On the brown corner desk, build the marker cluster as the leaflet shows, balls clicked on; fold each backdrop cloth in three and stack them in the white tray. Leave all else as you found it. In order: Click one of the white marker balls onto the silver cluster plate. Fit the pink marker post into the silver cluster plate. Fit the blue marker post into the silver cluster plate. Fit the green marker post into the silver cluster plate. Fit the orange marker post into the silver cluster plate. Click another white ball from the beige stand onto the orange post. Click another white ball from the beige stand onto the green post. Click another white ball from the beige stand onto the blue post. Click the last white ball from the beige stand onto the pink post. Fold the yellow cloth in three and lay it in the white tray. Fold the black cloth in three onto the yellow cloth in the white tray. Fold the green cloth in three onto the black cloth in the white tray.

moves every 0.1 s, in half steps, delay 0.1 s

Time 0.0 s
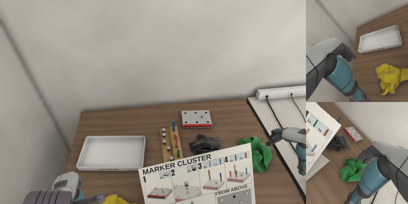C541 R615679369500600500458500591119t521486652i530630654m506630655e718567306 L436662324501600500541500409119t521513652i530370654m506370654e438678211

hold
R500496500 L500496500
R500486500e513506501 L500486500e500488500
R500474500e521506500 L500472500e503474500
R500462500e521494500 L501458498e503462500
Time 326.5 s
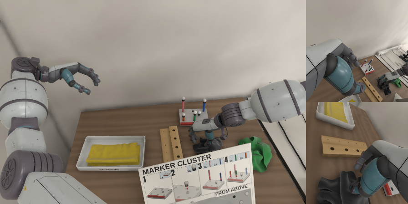C541 R546716419500600500416500554040t521528653i530588655m506588654e665602385 L430632434576557470464500407049t522477654i530407655m505407655e418619324

hold
hold
R500506500
R500512500
R500518500
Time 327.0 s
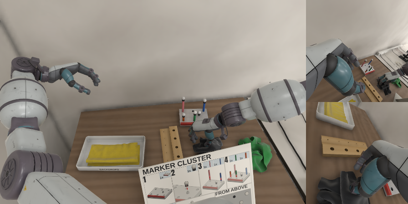C541 R546716419500600500416500554040t521528653i530588655m506588654e665602385 L430632434576557470464500407049t522477654i530407655m505407655e418619324

R500520500
R500522500e495510501
R500522500
R500522500
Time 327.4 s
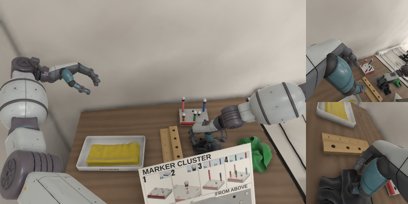C541 R546720419500600500416500554040t521528653i530588655m506588654e664605385 L430633434576557470464500407049t522477654i530407655m505407655e418619324

R500522500
R500518500
R500514500
hold
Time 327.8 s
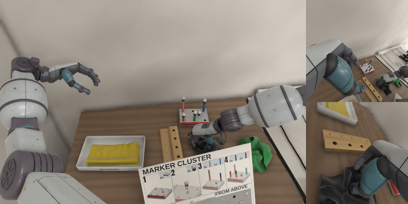C541 R546724419500600500416500553040t521528653i530588655m506588654e663607385 L430632434576557470464500407049t522477654i530407655m505407655e418619323

hold
hold
hold
R499508502496500495500t501502501i500498500m500498500
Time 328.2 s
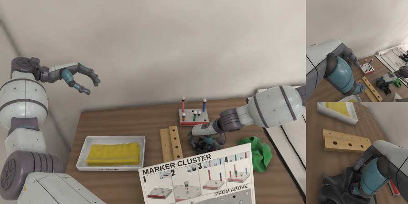C541 R546724419501600500416501554041t521527653i530588655m506588654e662607385 L430633434576557470464500407049t522477654i530407655m505407655e418619324

R499508502493500489500t501505500i500496499
R498506503t502513498i500490498m500496499
Rt502522495i500486497m500493498
Rt502523494i499486497m500493498
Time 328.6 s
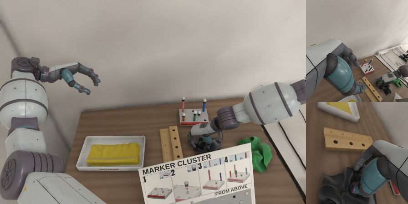C541 R546724419506600496416507553036t521529653i530585654m506587654e658604388 L430632434576558470464500407049t522477654i530407655m505407655e418619323

Rt502517495i499490497m500493498
Ri500493498m500495499
Rt500502500i500497500m500497500
Rt499498502i500499501m500499501
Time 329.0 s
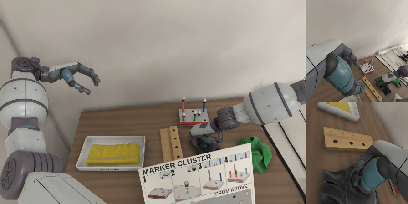C541 R546725419506600496416507553003t523551648i529572652m506577652e658604388 L430632434576558470464500407049t522477654i530407655m505407655e418619324

Rt499499501i500498500m500499501
Rt499498501i500498500
Rt500500501m500498500
Rt500503500i500496499m500497500
Rt500506498i500494498m500496499
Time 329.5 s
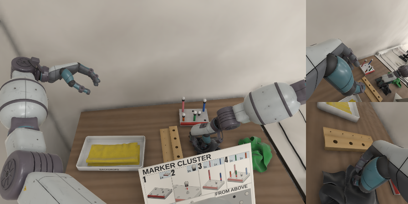C541 R546725419506600496416507553003t523550650i529571653m506576653e658604388 L430632434576557470464500407049t522477654i530407655m505407655e418619323

Rt501511496i500490497m500495499
Rt501512496i500489497m500495499
hold
Rt501513495i499489496m501495498
Ri499488495
Rt501514495
hold
Ri500488496
hold
R502492501m500495499
